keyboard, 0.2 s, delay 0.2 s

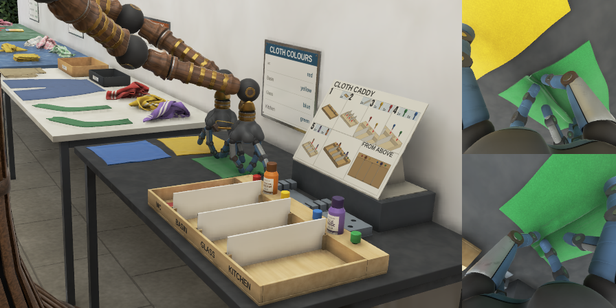R 72 682 2098, 0 100 0, 81 0 58, 6, tips 0 -9 179, 140 0 161, 0 16 179, -141 0 160. L -18 682 2269, -2 100 -2, 81 2 59, 10, tips 0 20 179, 140 0 161, 0 -10 179, -140 0 161. Base. Camera 1521, 1 29 96, 100 -3 0

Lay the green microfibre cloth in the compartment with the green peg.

R> x1 middle 1 4 2 L> x10 thumb 0 -10 -1
